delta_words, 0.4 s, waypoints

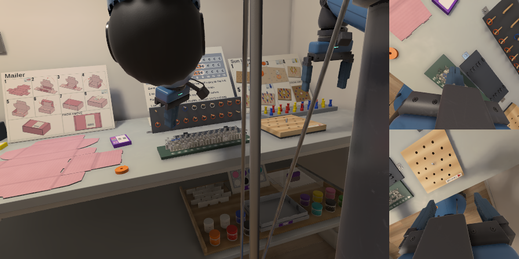R 374 88 652, 1 99 14, 100 0 -2, 94. L -87 162 639, -21 92 33, 61 -14 78, 1. Base. Camera 250, -2 28 96, 100 8 0

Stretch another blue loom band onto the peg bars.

R up 2 near 3 tipaway 0 L right 8 up 1 near 12 tipaway 7 cw 26 tipleft 11 open 4 B500500500
